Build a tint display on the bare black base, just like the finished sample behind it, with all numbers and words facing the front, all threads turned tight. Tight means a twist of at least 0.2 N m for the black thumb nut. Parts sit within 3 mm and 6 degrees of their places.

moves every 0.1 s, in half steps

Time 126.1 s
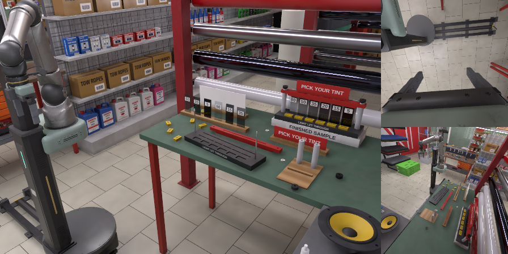C526 R350612510500600500578500438110e330529595

hold
R500494500
R500480500e500482500
R500468500e500464498
R500464500e500458498
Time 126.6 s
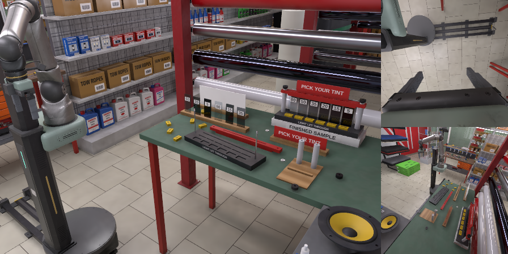C526 R350607510500600500578500438110e330525596

R500474500e500470498
R500488500
hold
hold
hold
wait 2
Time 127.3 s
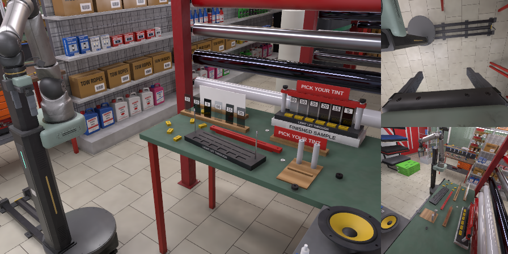C526 R350604510500600500578500438110e330522595

B500497500
B500491500
B500483500
B500476500
B500470500
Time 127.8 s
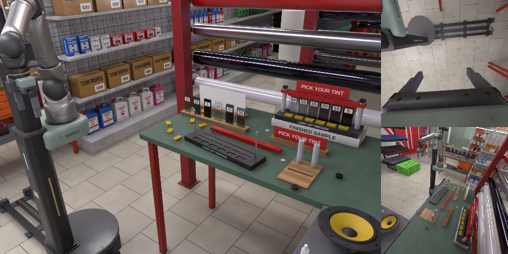C526 R356604505500600500578500438110e335522591

B500465500
B500459500
B500453500
B500448500
B500444500
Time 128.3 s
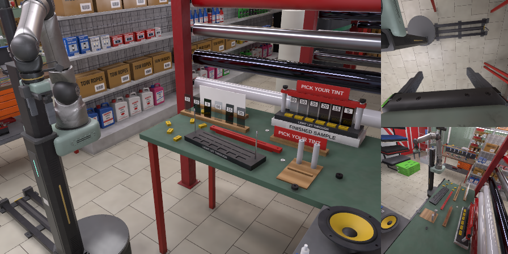C526 R373604492500600500578500438110e354522577

B500440500
B500437500
B500434500
B500431500
B500429500
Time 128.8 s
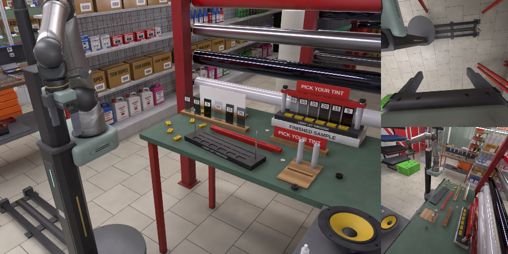C526 R404604467500600500578500438110e382522555

B500428500
B500428500
B500429500
B500430500
B500431500
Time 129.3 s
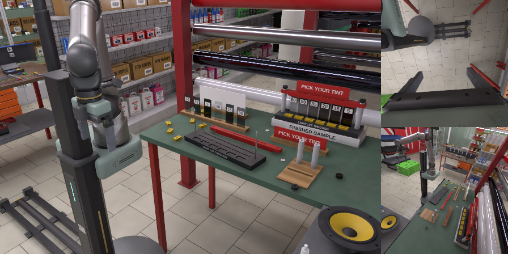C526 R435604443500600500578500438110e412522530

B500433500
B500435500
B500438500
B500442500
B500447500
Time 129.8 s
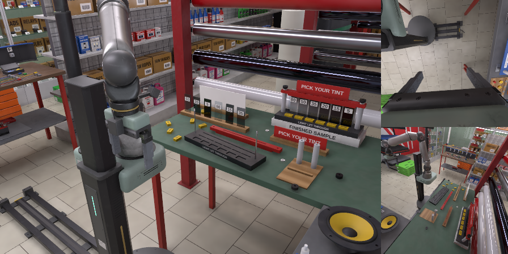C526 R462604421500600500578500438110e440522508

B500452500
B500458500
B500463500
B500469500
B500475500
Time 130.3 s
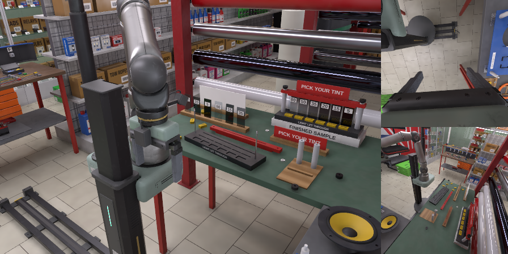C526 R478605408500600500578500438110e457522494

B500481499
B500488499
B500495500
hold
hold
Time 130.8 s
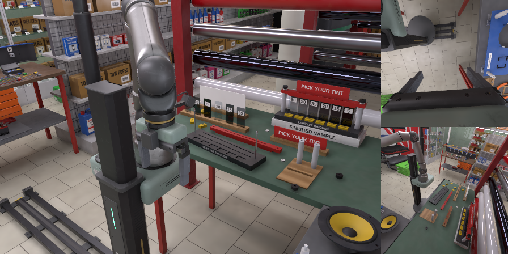C526 R481604406500600500578500438110e462522491

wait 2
E506502
E527511
E559523
E590535
E607542
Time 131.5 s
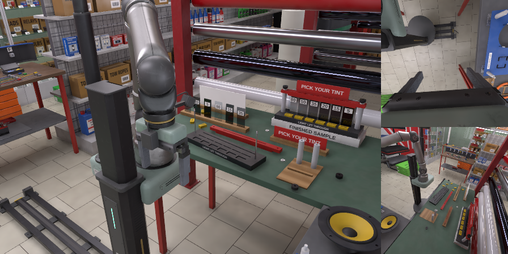C526 R481604406500600500578500438110e462522491

E606542
E584533
E551520
hold
hold
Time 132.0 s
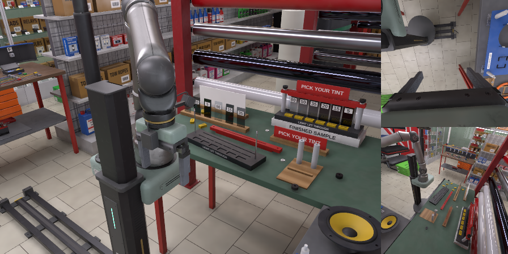C526 R481604406500600500578500438110e462522491

hold
hold
hold
hold
R515504514500500500460
R532510532500500500460
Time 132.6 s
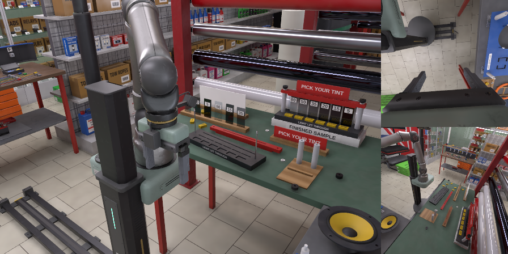C526 R483605408500600500578500438080e462521491

R556518557500502500460
R576524574500504500470
R586528585
R588530589500502500500
R586530588500504500500
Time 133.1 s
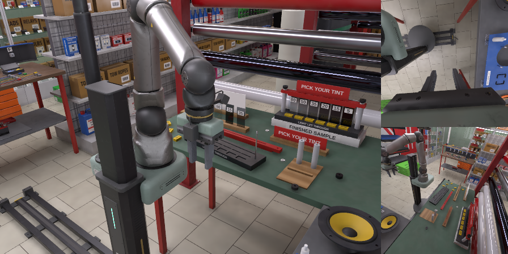C526 R502612427500600500577500436040e464520502

R585530590500504500500
R582530595501504498500
R578530597501504498500
R574532599500506500500
R571532600500506500500
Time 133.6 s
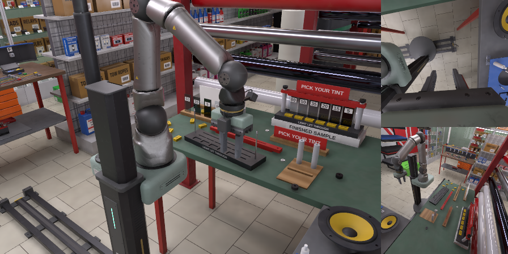C526 R525620453500600499574500432040e465520507

R565532603503504499500
R558534606503504499500
R553534610501506498500
R550534612500506500500
R542534612500506500500
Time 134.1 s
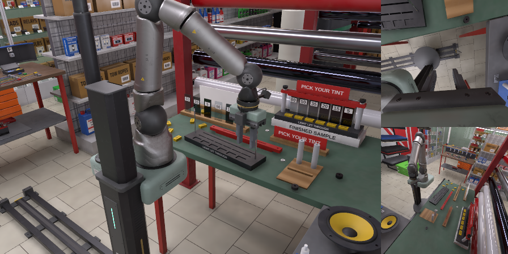C526 R542630486499600499570500429040e470520506

R537536614501506498500e528504478
R529536615501506498500
R522534614501506498500
R515536618502506501500
R508536619502506501500
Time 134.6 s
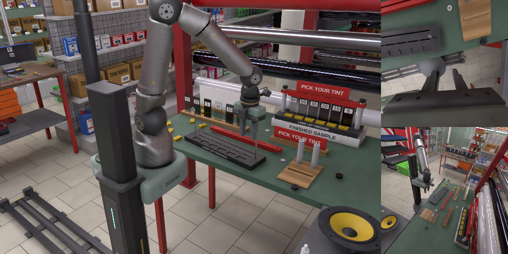C526 R548639514499600499566500425040e480522500

R500534619501506498500
R495534620501506498500
R488536620500506500500e563520516
R481536619500506500500e564522526
R474534619501506498500
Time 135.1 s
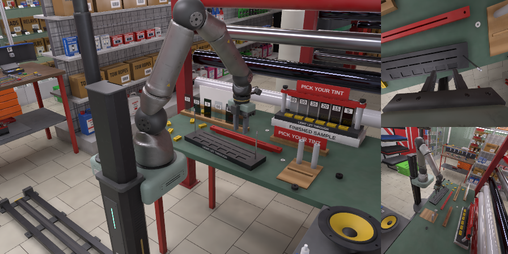C526 R546649547500600499562500422040e497527505

R468532617503506499500
R461532617502506501500
R458532615500506500500
R451532614500504500500
R447530613500504500500e528530575
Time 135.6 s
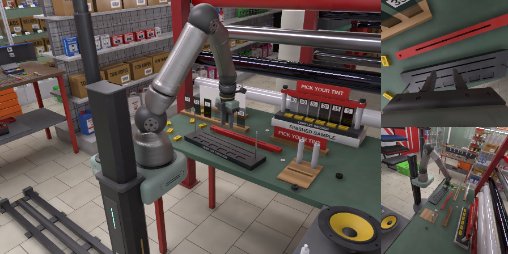C526 R533659583500600499558500419040e509534523

R444530611500504500500
R440530609502504501500
R434528607503504499500
R433528605501504498500
R433528605500504500500e496540585
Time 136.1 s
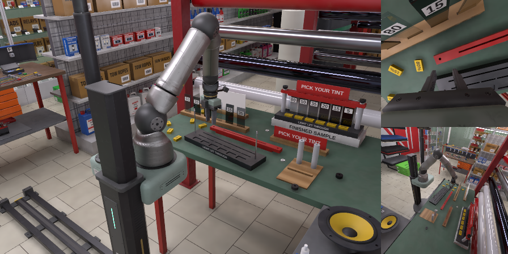C526 R516667612500600499555499416040e511543547

R439528599e496542578
R453520574e491532558
R470512547e491520537
R487506520e495510516
R496502507e500502504
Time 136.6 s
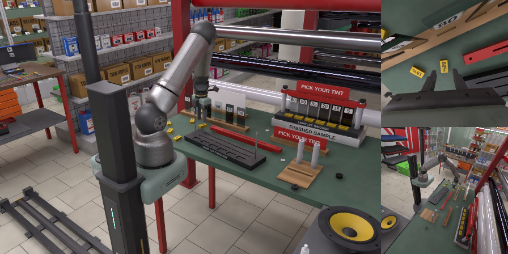C526 R507671627500600499554500416040e509551561

Re501498498
hold
R503504499500502500500
R505516503
R506528506
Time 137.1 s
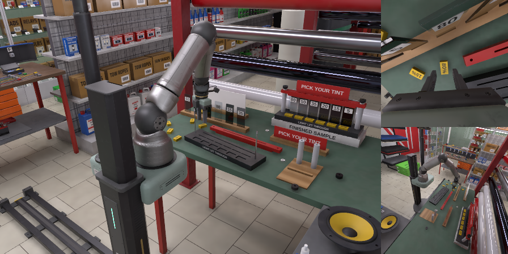C526 R507673627500600499554500416040e510552561

R504536505501500498500
R502536501
R500522500
R500508500
hold
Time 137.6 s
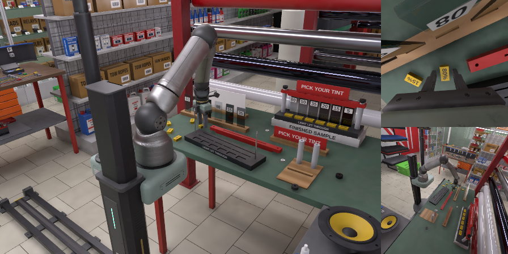C526 R508679628500600500554500416040e510555565

R500500500
R502500501500500500460
hold
hold
hold
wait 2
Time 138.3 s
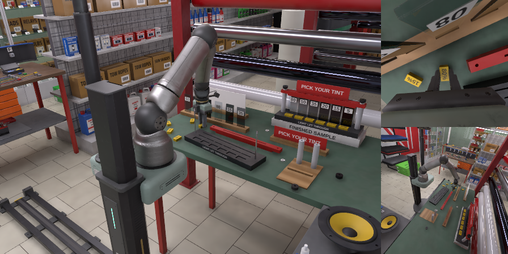C526 R508679628500600500554500416021e510556565

R499482497502492501500
R502460494501480503500
R507440478500452504500e524476447
R512434463500422507500e536476425
R517446444502408508500e542482420
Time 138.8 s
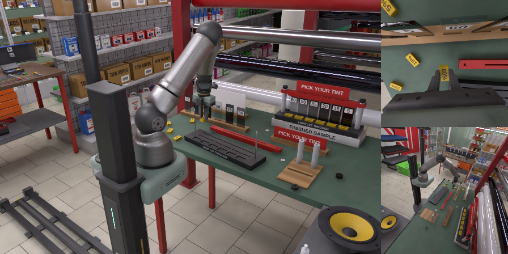C526 R510666622496600500585503447021e515551554

R519466434499404509500e544492424
R516480427497402508500e541500431
R508486424496402507500e535504437
R496486421494402506500
R481486419492404505500
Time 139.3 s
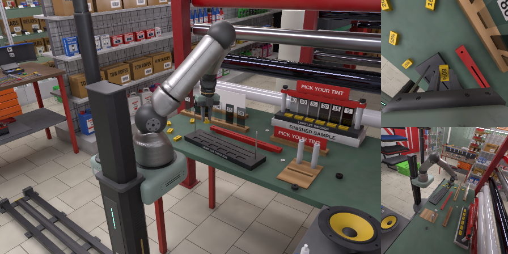C526 R511661601493599491593509536021e524549535

R459490415493416503500
R445500415493436503500e491480461
R449526432496464502500e500494486
R462552455e507508512
R481556478
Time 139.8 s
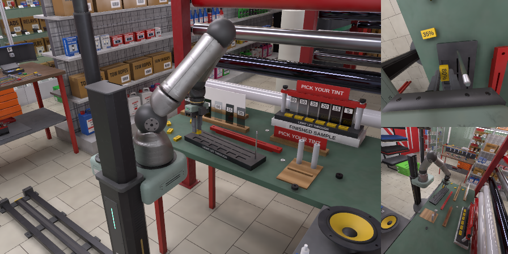C526 R499667583496599486572512569021e524546529

R493542493500500500500
R498522499
R500508500
hold
hold
R504500505
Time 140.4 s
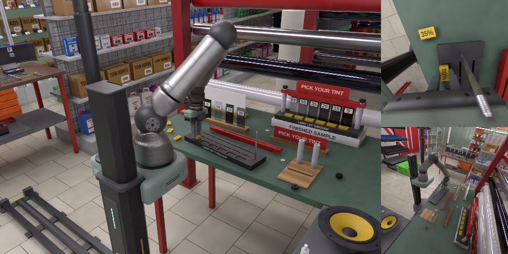C526 R499672583497599486572512569021e525549532

R507500507
hold
hold
hold
R502506501
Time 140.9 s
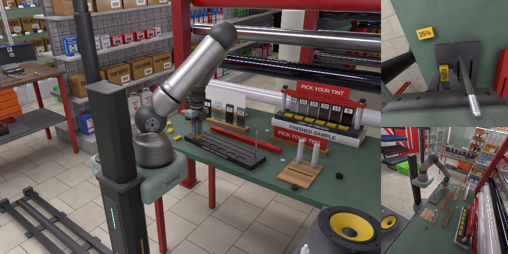C526 R500672584497599486572512569021e525549533

R502512501
R502510504
R501504506503500499500
R501506506517500496500
R502512504529500492500
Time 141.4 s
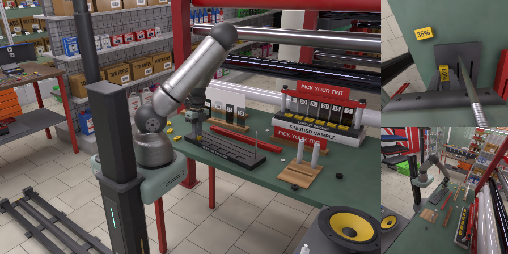C526 R500674584497599490572509569021e525549533

R501510503522500495500
R502510504509500501500
R502508504
hold
hold
R502500504
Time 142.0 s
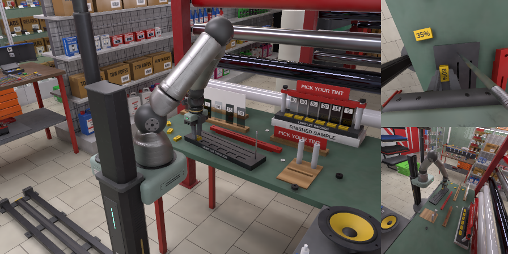C526 R500674584500600499572501569021e522546531

R502492504499500502500
R503488502488500504500
R502488501475500506500e525526513
R500494500481500504500
hold
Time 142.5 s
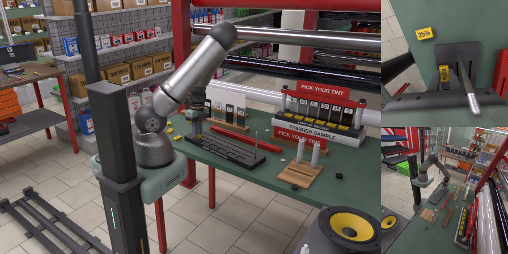C526 R500672584496599487572512569021e526550532

hold
hold
hold
hold
R500506500502500504500
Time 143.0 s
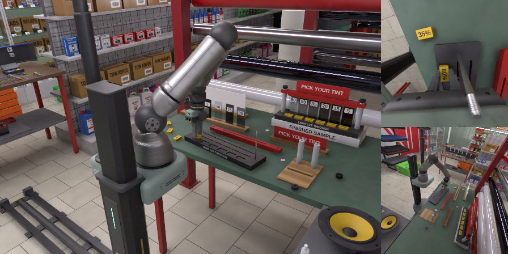C526 R500672584496599487572512569021e526550532

R498510499506502506500
R499508502
R500504504504500500500
R500508504517500496500
R502512501528500494500
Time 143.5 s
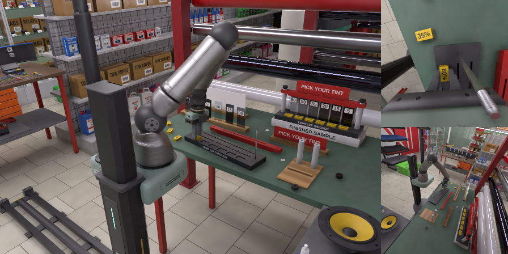C526 R500674584495600498572505569021e526549530

R502510501521500497500
hold
hold
R502502501501500498513
hold
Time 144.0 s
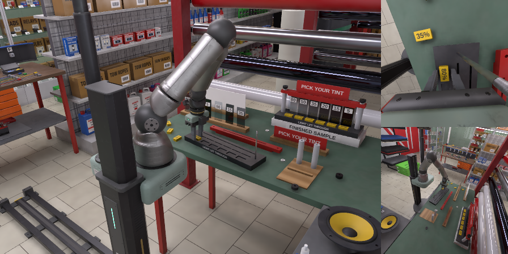C526 R500675584496600504572500569034e524546528

R500502500500500500500
hold
R500500500
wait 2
R500480500
R497456501500500500506
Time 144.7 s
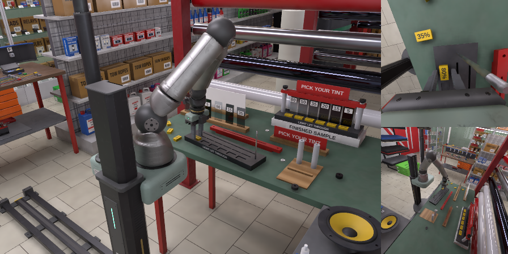C526 R500672584496600504572500569034e523546527

R486428503e472468454
R470412507500502500500e460460451
R443428511500514500500
R419458519498528499500
R405486537496548500500
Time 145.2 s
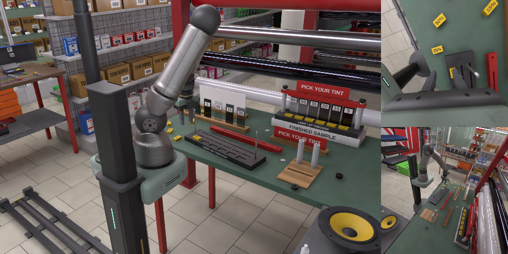C526 R486655588498600503582500557040e510535522

R403504552496566500500e438484591
R418512573497576498500e458506604
R434514593498582499500e470522607
R451532592497578501500
R465554577497568501500
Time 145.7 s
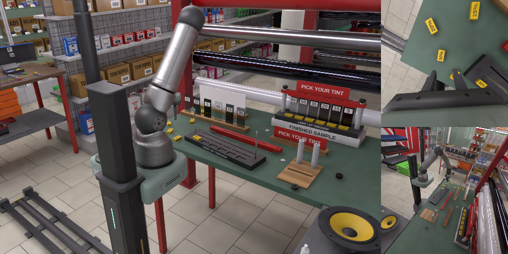C526 R468660607500600501600500496040e498537550

R479560551497548501500
R490552522500530500500
R498534506502514501500
R500514500500504500500
hold
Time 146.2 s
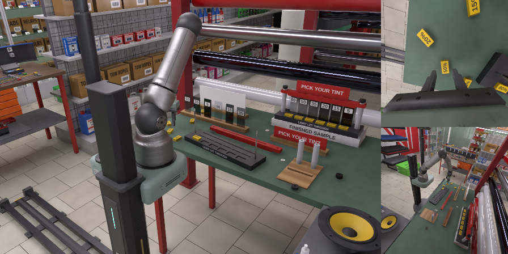C526 R465671614500600499595500470040e496544563

hold
R504516500
R507532504502500501500
R504540505
R500538500
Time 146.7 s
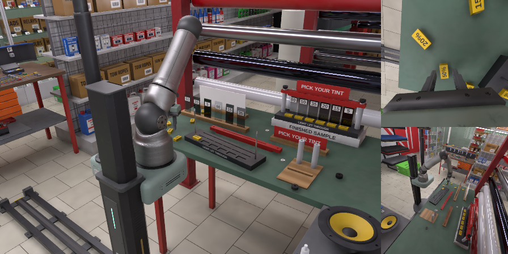C526 R466678615500600500595500470040e496547567

R500524500
R500508500e504508505
Re504504500
hold
hold
R500500500500500500460
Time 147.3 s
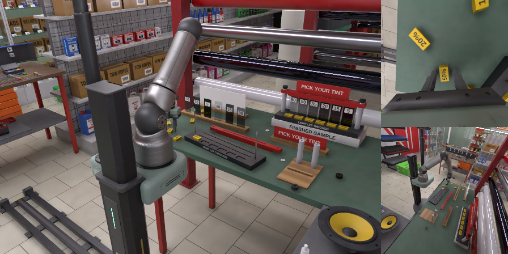C526 R466680615500600500595500470040e496549569

hold
hold
hold
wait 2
R501482498
R503458495
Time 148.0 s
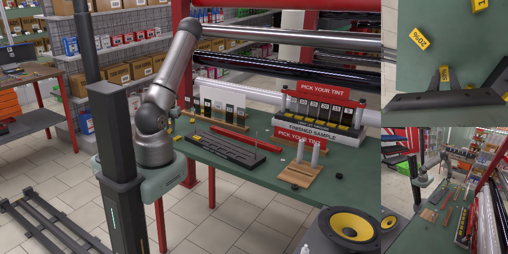C526 R466678615500600500595500470021e496548568

R517434485
R532420473500504500500
R553424453499522497500e501444408
R569438437499544497500
R573458433498570496500
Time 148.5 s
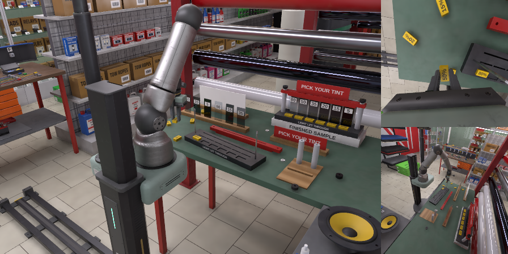C526 R477659605501600500589499454021e496534546

R572472435497592493500
R566482440497600493500
R563488443497600493500
R562496444494600494500e485488479
R560504443494600494500e500496486
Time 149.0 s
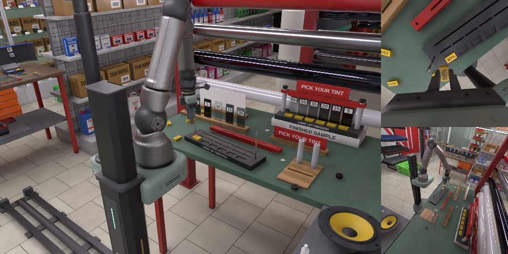C526 R495655588504600494517494402021e486527534

R560516443493598496500e510502495
R556530446492596497500
R545552455492588497500
R532566468494576498500
R515560484496550500500
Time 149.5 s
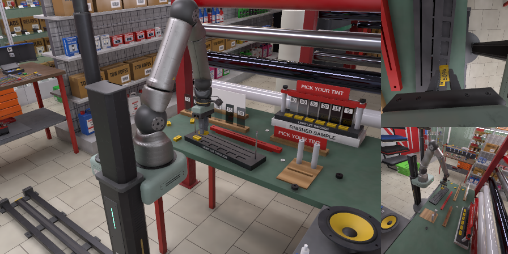C526 R509666575498599486437488424021e494530538

R506542494498524499500
R500522500501508498500
R500508500500502500500
hold
hold
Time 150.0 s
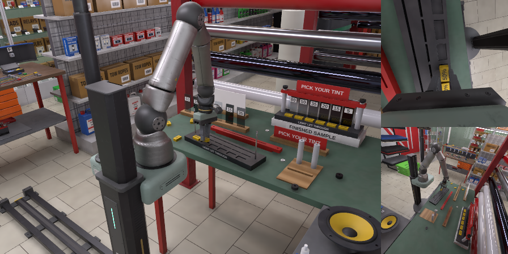C526 R509672574496599485428487431021e498534542

R500506500
R500512500
R501510503
R500504504503500499500
R499506502517500496500
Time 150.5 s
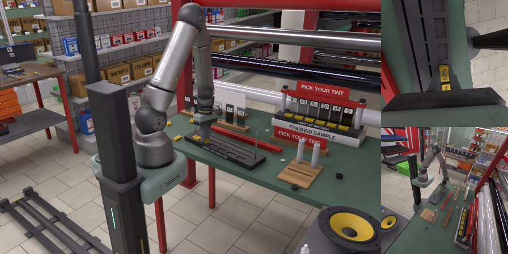C526 R509673575497599486428488431021e499535544

R498510499528500494500
R500508500522500495500
hold
hold
hold
